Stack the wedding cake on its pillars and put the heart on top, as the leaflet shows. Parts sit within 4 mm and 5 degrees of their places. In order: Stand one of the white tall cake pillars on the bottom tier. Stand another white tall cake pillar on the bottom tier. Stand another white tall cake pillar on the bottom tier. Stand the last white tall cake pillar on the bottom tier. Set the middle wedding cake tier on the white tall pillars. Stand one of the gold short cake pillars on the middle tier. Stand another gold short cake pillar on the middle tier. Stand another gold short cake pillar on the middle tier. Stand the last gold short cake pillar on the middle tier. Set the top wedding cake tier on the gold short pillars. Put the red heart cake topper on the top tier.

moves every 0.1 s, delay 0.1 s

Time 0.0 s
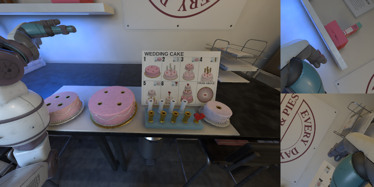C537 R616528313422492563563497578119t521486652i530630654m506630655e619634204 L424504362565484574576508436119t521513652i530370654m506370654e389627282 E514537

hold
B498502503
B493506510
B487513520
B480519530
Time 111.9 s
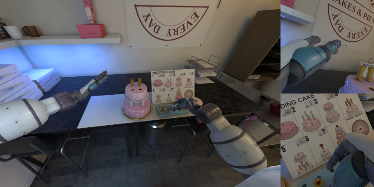C537 R565627378438568538552500586026t521526653i522590655m509554593e632635238 L444594385581548533508546412058t588391607i546319614m508307622e346564247 E482537

hold
R500500500
R497502502
R493508505
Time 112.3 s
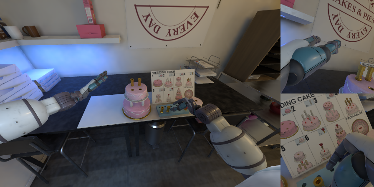C537 R564627378438568538552500586026t521526653i522590655m509554593e631636238 L444594385581548533508546412058t588391607i546319614m508307622e346564247 E482537

R489512507
R488512507
R489509506
R490507505
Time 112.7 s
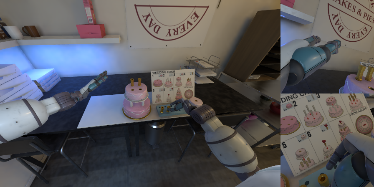C537 R561632380438569538552500586026t521526653i522590655m509554593e628638240 L444594385581548533508546412058t588391607i546319614m508307622e346564247 E482537

R494504504
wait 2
Rt500503500i500499500
Rt500506500i500496500
hold
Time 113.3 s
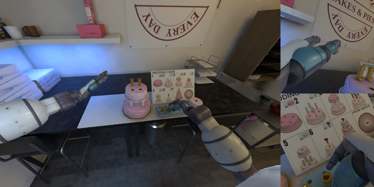C537 R559633382438568538552500586025t522527653i522590655m509554593e626640241 L444594385581548533508546412058t588391607i546319614m508307622e346564247 E482537

Rt500505500i500496500
Rt500505500i500496500
Ri500496500
Rt499504500i500496500
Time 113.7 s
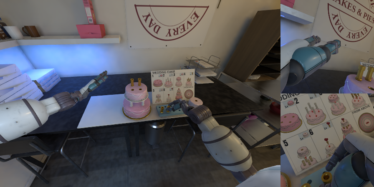C537 R559633382438568538552500586017t522533653i523586655m509554593e626639241 L444594385581548533508546412058t588391607i546319614m508307622e346564247 E482537

Rt499504500i500496500
Rt500505500i501496500
Rt500505500i500496500
Rt500505500i500496500
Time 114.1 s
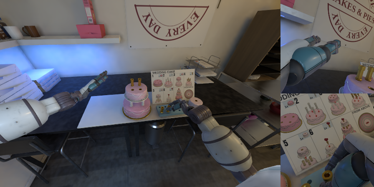C537 R559633382438568538552500586009t521538654i523581655m509554593e626639241 L444594385581548533508546412058t588391607i546319614m508307622e346564247 E482537

Rt500503499i500498499
Rt501507498i501493498m500500498
Rt501512496i502488497m500499496
Rt501513496i502487497
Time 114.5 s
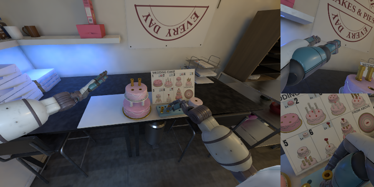C537 R559633382438568538552500586007t521540653i523580655m509554592e626639241 L444594385581548533508546412058t588391607i546319614m508307622e346564247 E482537

Rt501514496i502487496m500500496
Ri502486496m500500496
Rm500500496
Rm500500496
